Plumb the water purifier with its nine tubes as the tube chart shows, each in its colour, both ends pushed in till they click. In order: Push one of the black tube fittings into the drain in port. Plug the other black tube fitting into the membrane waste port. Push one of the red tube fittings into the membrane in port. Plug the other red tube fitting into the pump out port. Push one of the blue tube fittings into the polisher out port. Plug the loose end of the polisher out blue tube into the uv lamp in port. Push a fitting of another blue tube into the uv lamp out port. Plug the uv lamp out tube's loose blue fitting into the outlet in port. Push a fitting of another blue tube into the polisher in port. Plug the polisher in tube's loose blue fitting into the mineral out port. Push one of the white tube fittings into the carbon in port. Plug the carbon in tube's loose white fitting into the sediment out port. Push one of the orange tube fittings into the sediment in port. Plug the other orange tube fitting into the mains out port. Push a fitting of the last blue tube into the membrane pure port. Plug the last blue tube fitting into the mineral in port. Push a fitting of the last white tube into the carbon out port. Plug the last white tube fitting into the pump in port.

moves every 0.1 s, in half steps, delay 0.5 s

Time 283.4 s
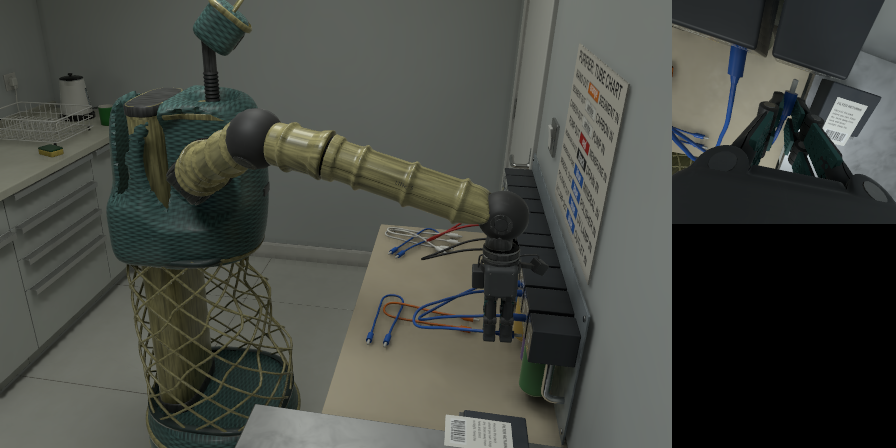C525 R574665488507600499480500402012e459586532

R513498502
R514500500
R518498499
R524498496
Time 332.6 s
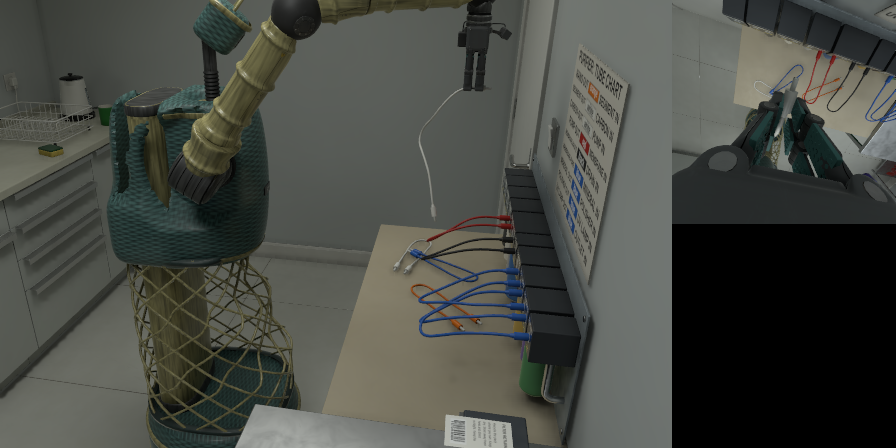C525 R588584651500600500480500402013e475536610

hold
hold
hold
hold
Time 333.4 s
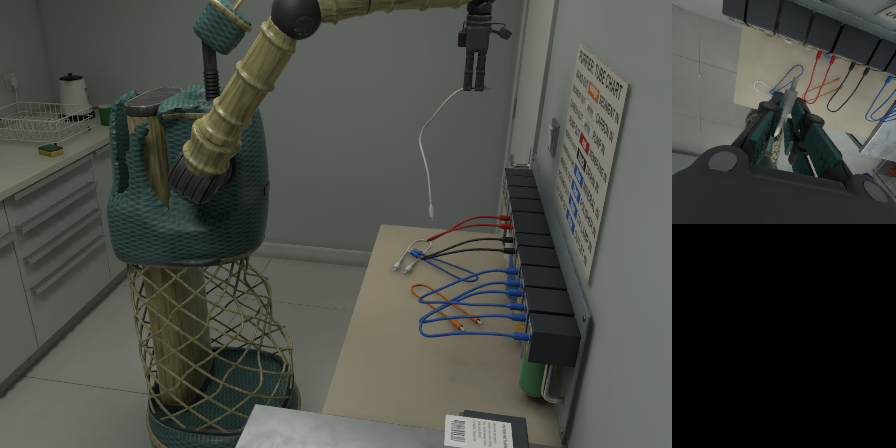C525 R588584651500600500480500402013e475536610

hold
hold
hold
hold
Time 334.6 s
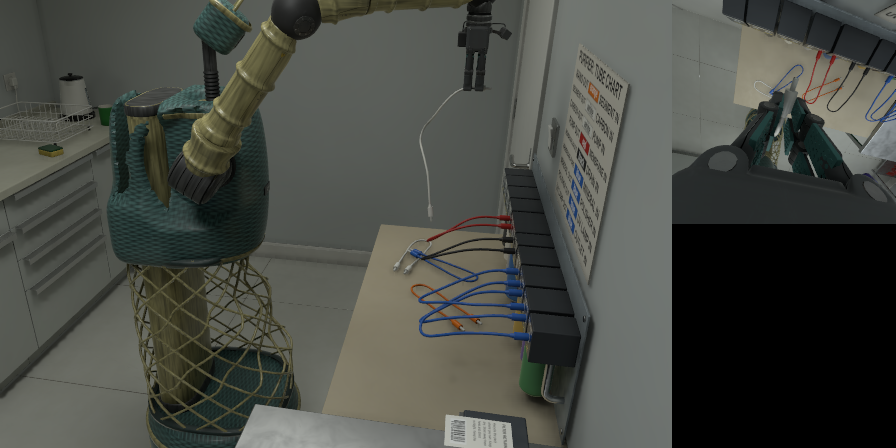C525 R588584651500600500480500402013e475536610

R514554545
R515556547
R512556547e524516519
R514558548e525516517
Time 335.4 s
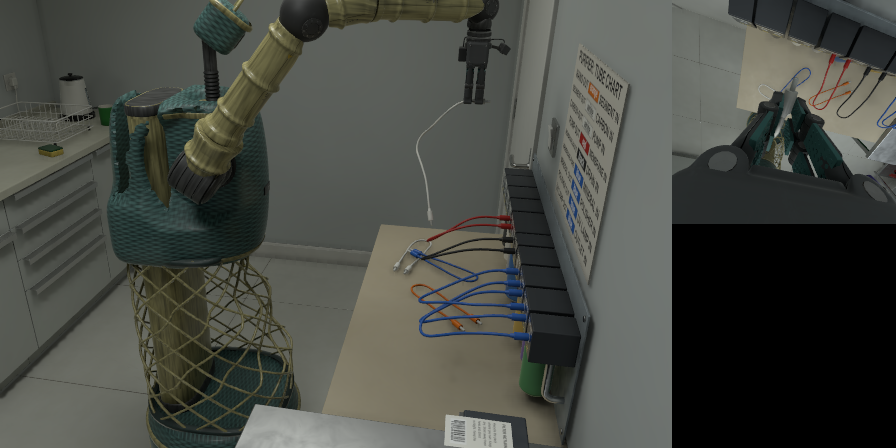C525 R592596661500600499480499402013e480538614

R511566528
R508568523
R507570516e523520500
R507568513
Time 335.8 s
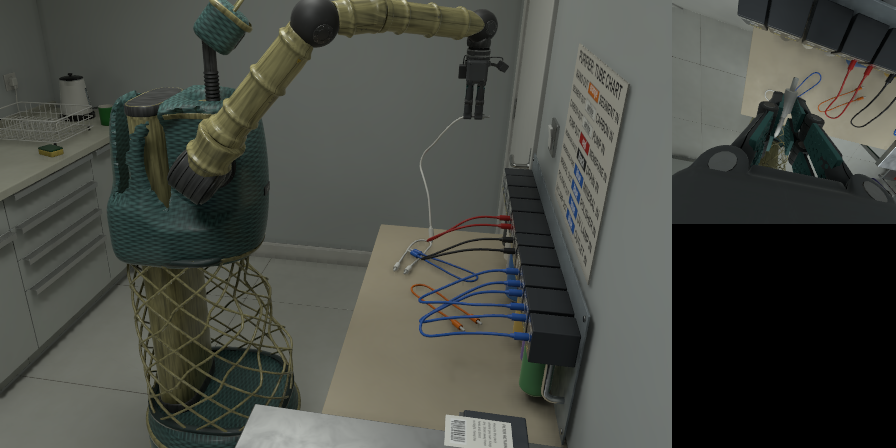C525 R595611673500600500480500402013e487542621

R507570510
R510570510
R527566510
R544562508
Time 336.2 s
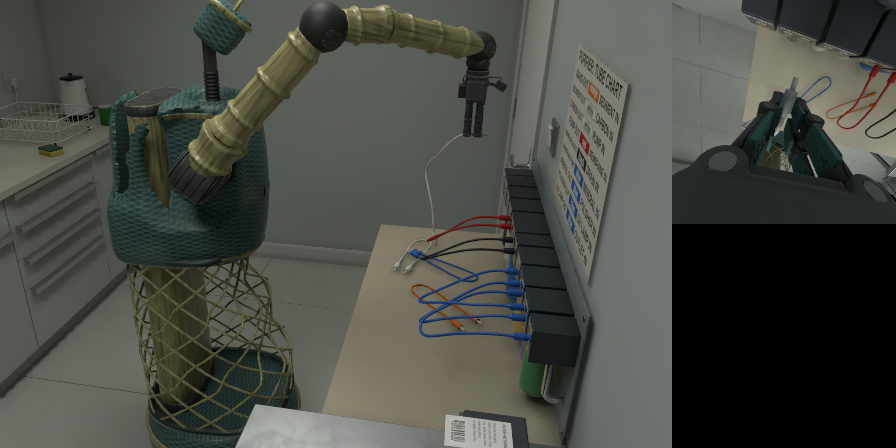C525 R597624678500600500480500402013e490545624

R547560502e545548509
R540558500
R528556498
R520556497
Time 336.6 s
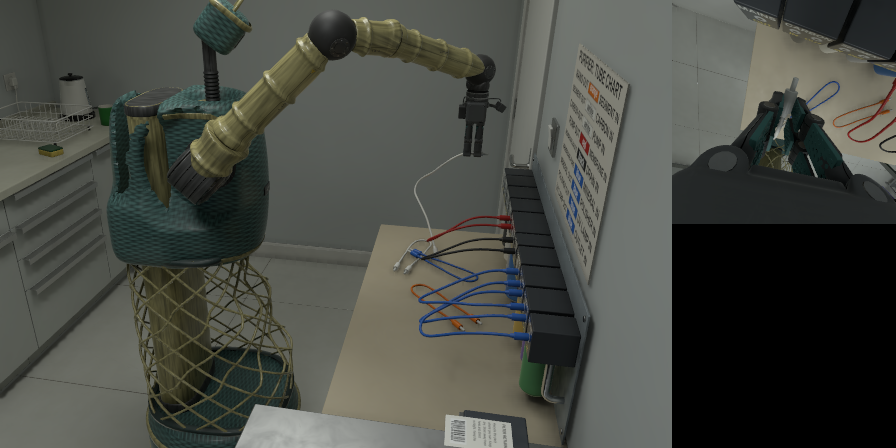C525 R600641680500600500480500402013e498552626

R516554496
R514546497
R507526499
hold
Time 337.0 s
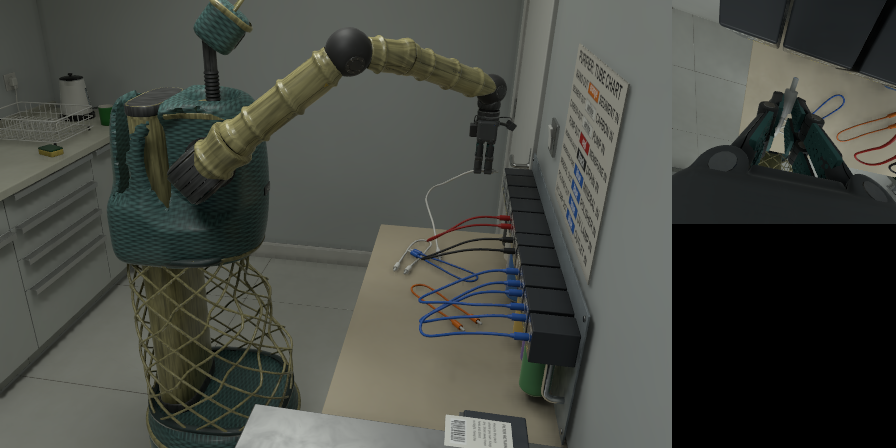C525 R609653681499600500480500402013e505560628

hold
hold
R500500500
hold
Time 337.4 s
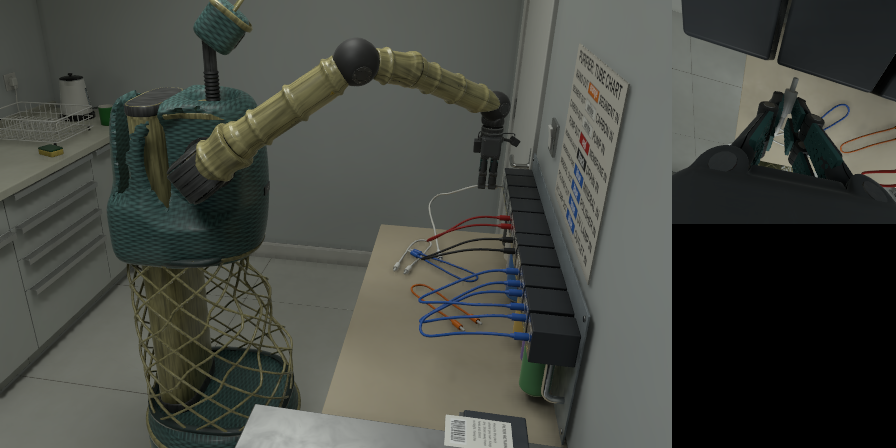C525 R612665680500600500479500402013e510567629

hold
hold
hold
R503500500
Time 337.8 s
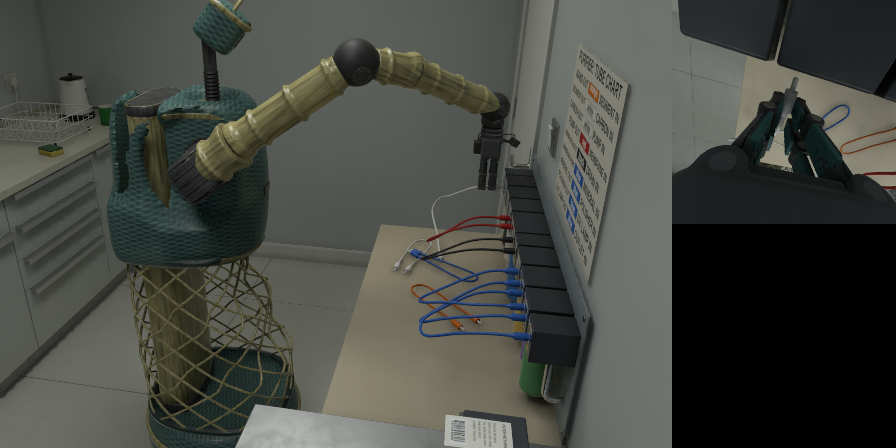C525 R612664680500600500479500402013e510566629

R506502500
R510502499
R511500497
R511500497
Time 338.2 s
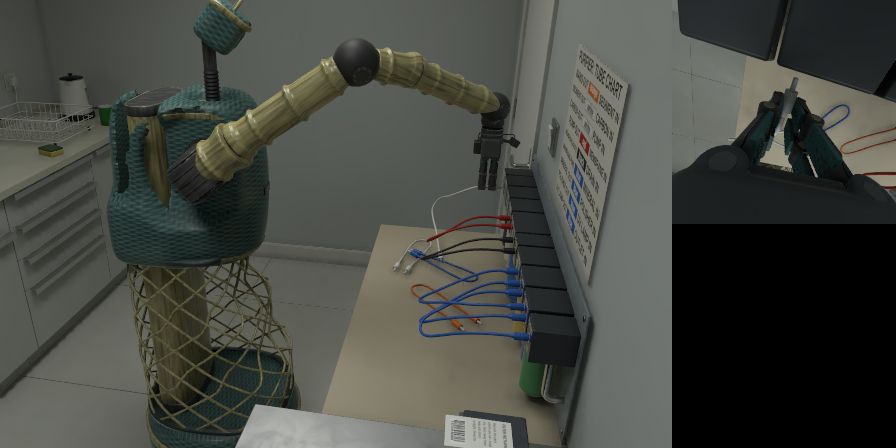C525 R612664680500600500479500402013e510566629

R511500497
R517500497
R526500495
R533500493e516524499
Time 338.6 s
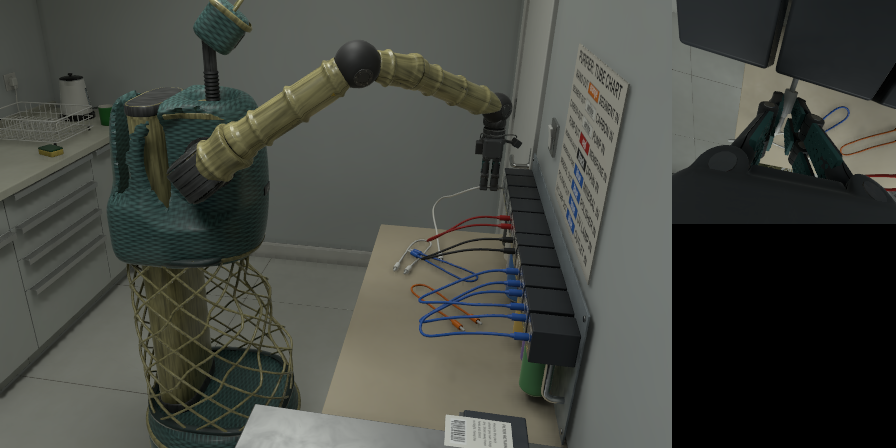C525 R614664680500600500479500402013e511567629

R535500493500498497500
R535500493
R526502495
R510500499
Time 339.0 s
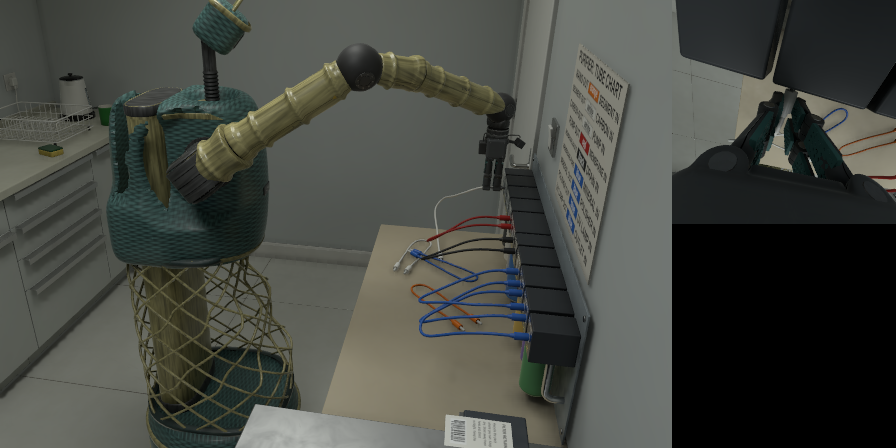C525 R616664679499600500479500402013e512570630

R496500501
R491500503
hold
hold
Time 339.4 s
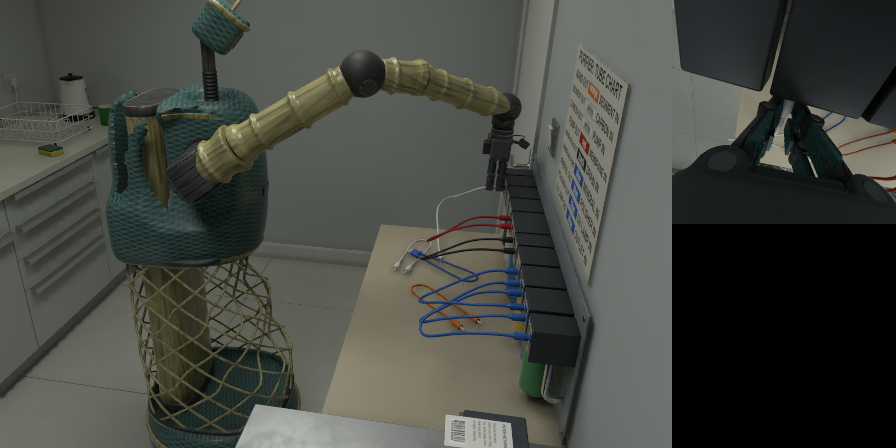C525 R618664679497600500480499402013e515574630

R499498501
hold
hold
hold
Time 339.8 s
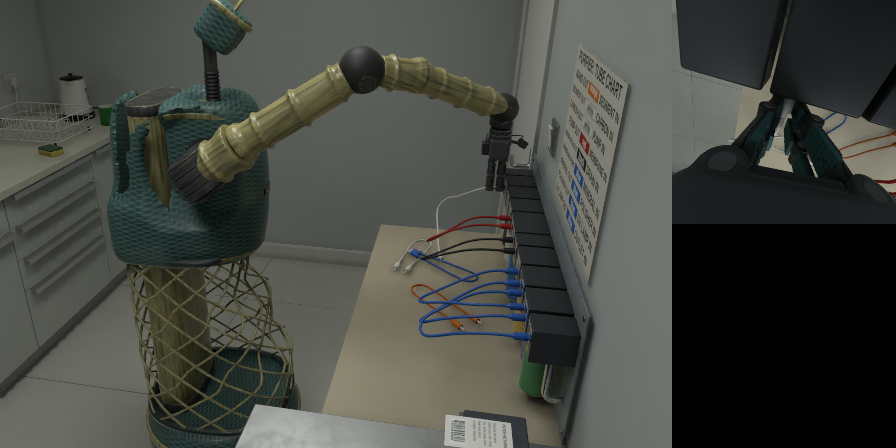C525 R618665679500600500480500402013e513571629

R499498501
hold
hold
hold
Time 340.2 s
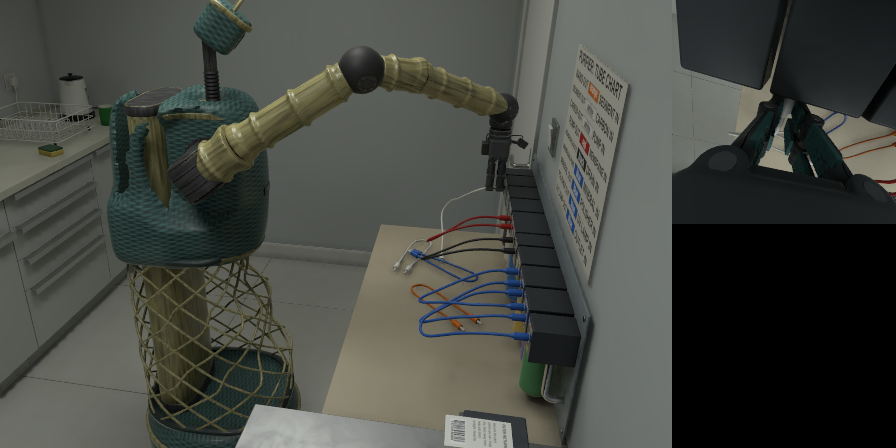C525 R618665679500600500480500402013e513571630

R499498501500500500516
hold
hold
hold
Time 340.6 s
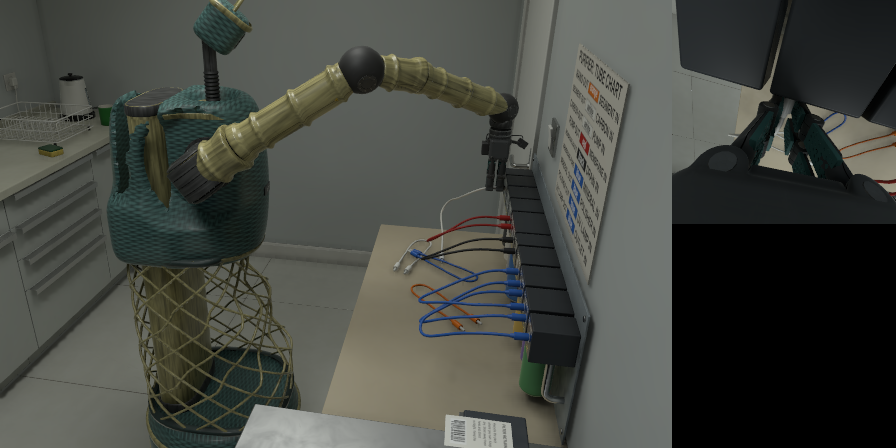C525 R618665679500600500480500402013e513571630

hold
R494484500
R486458503
R477448500500506500500
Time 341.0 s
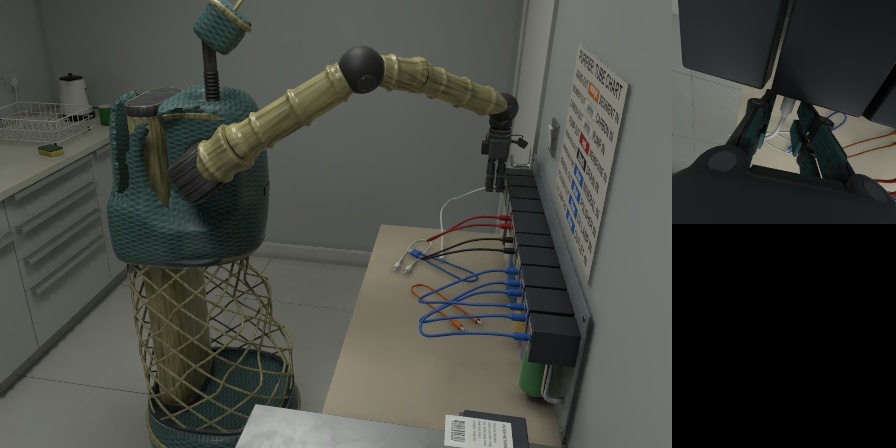C525 R617664679500600500480500402029e513571630

R469456494500514503515
R465486484501526507500
R464516477503542511500
R459538473504552513500e492492480
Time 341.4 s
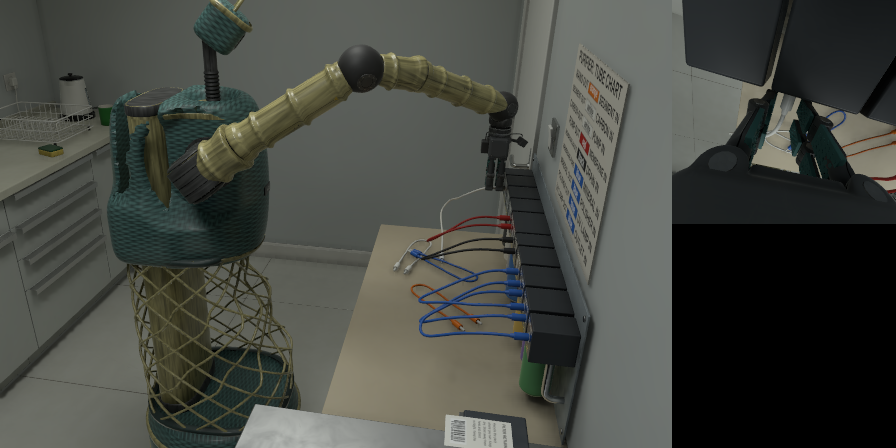C525 R616661679500600500480500402029e511568630

R457546470504554513500e492492474
R457550467506554511500e490492473
R457550470507554510500e489490472
R457550470508554511500
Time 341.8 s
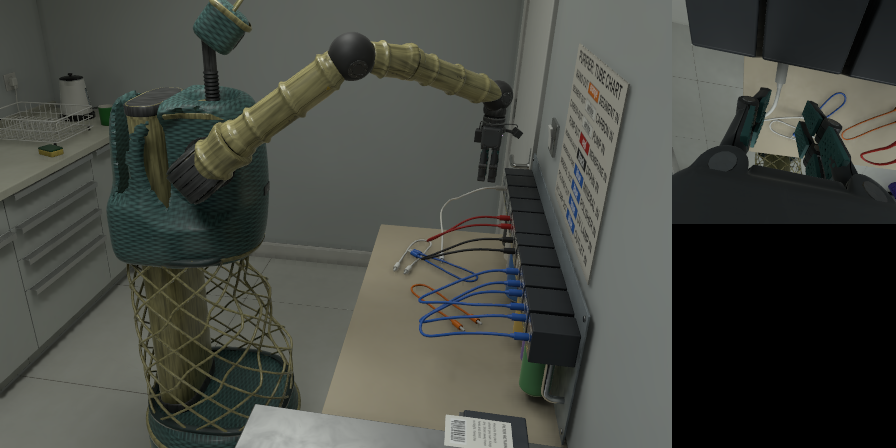C525 R609657676495600501461499408044e507562628

R457548467510556510500
R455550468511554509500
R457550470510554507500
R457550470511554506500
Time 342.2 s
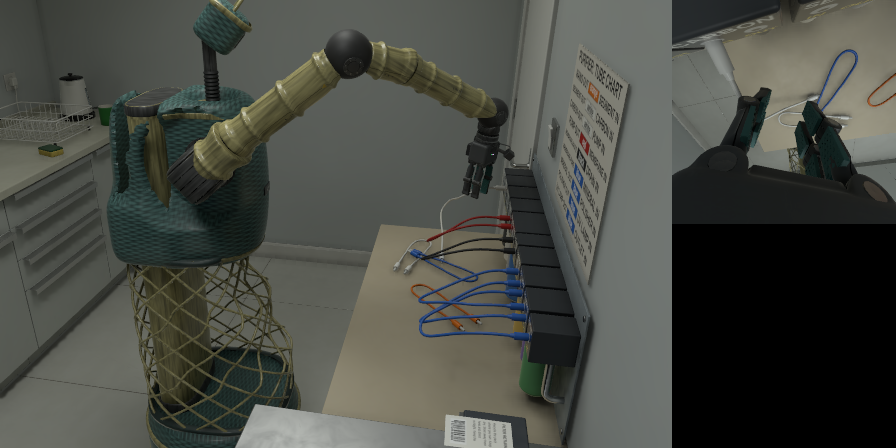C525 R599668669489599509427498432044e504560622

R457548470513554504500e481492452
R459550473513552504500e484496452
R464554477511550503500e488500462
R475554491508534500500
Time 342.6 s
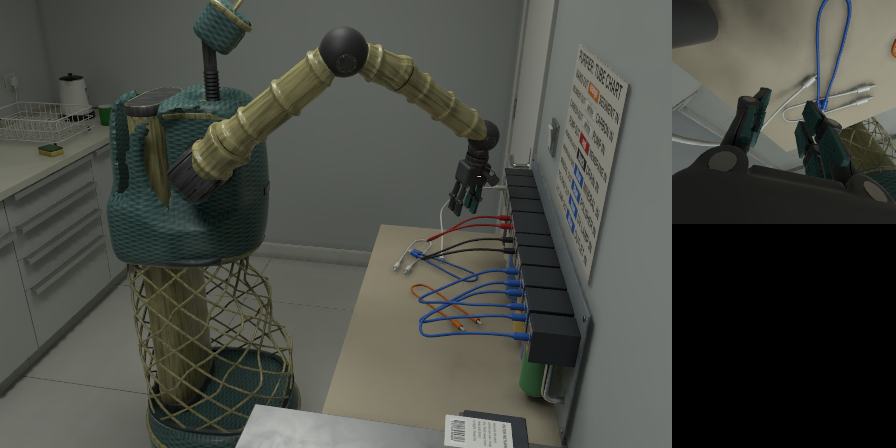C525 R591678663488597520407496463044e502558616

R486550505503514500500
R494534508
R499514504500500500500
hold
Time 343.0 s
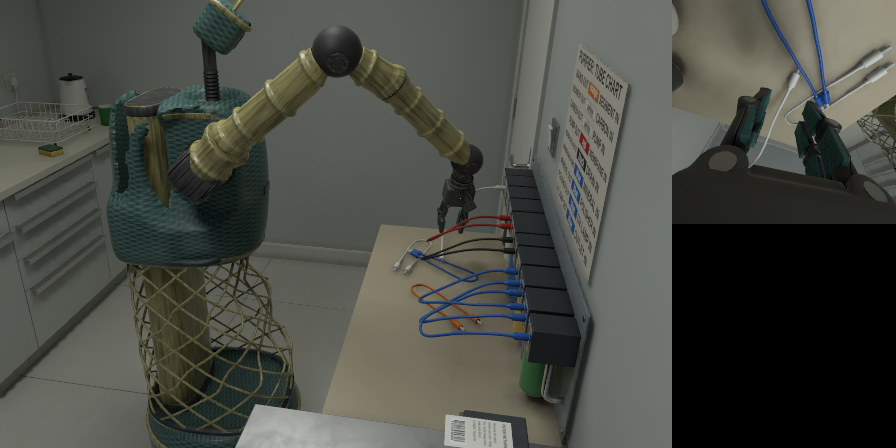C525 R582689657495595532400494503044e498557607

hold
R500504503499500499484
R500520511492500497500
R498534518486498494500
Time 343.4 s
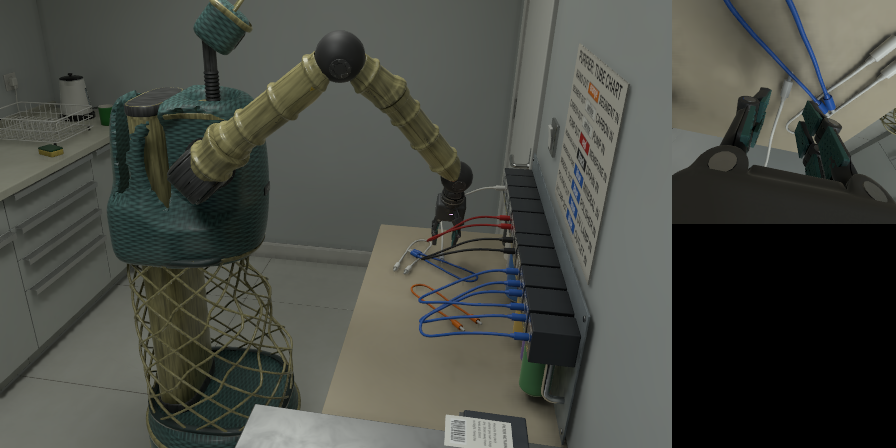C525 R579698657498594535401493514044e500559605

R500538520487498493500
R500534514489500494500
R500528508
R500522508
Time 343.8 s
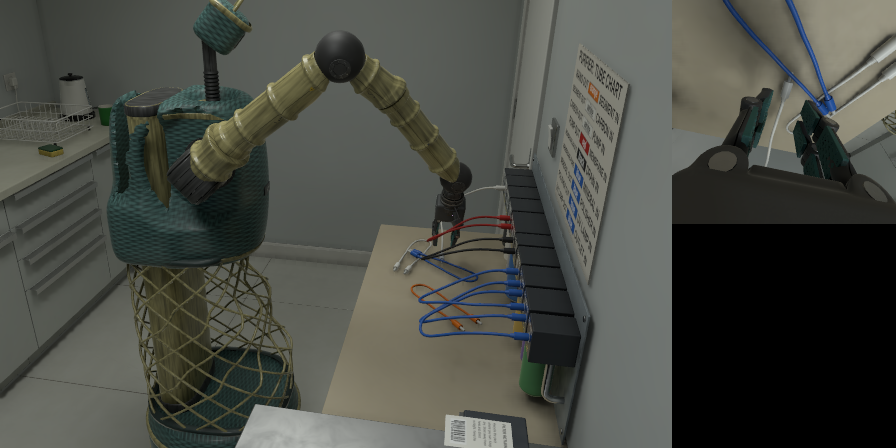C525 R579700658500594533401495514028e501559608

R500520506
R500518506
R499512504
R500504503
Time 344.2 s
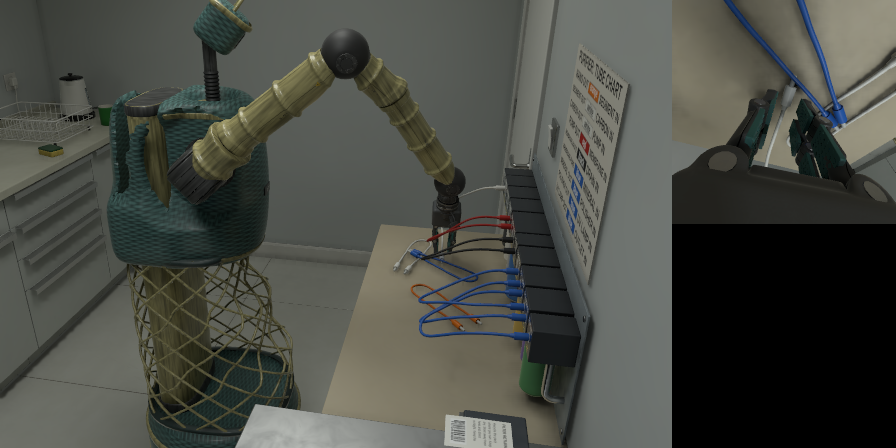C525 R579708661503597525401499514028e504560618

hold
R500498500500500500472
hold
hold
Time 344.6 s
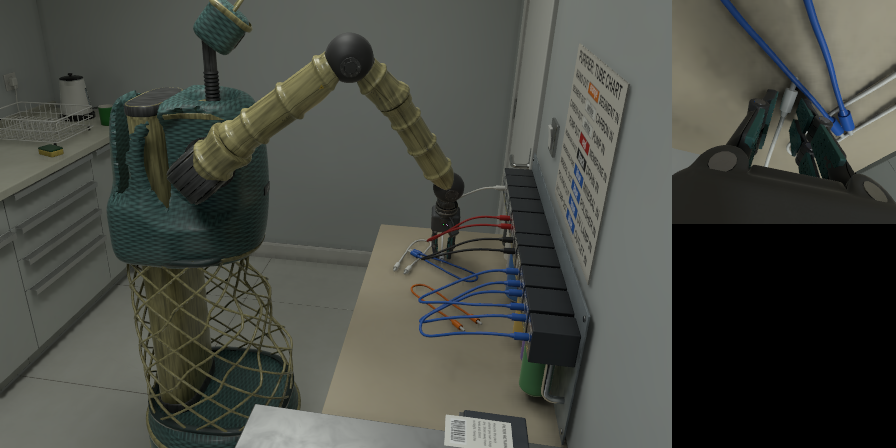C525 R579712662503597525401499514028e506562619

hold
hold
hold
R500474500
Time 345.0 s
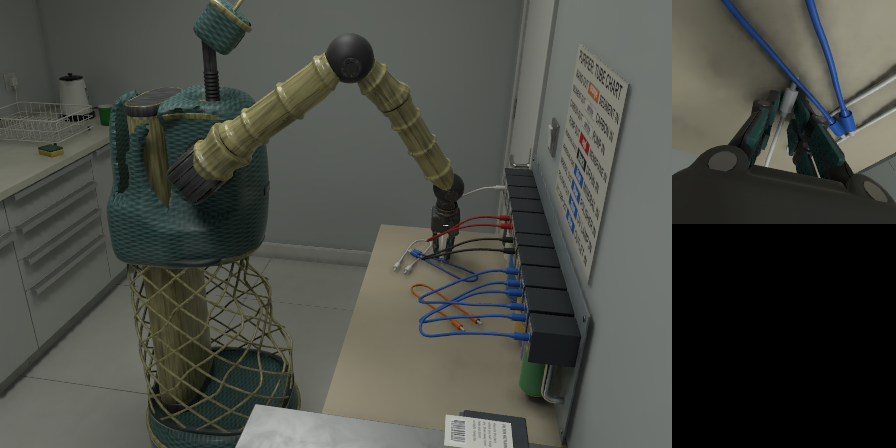C525 R579711662503597525401500514014e506562619

R501448499497494500500e475470497
R504424496494474500500
R507414493490454501500
R513410490489446500500
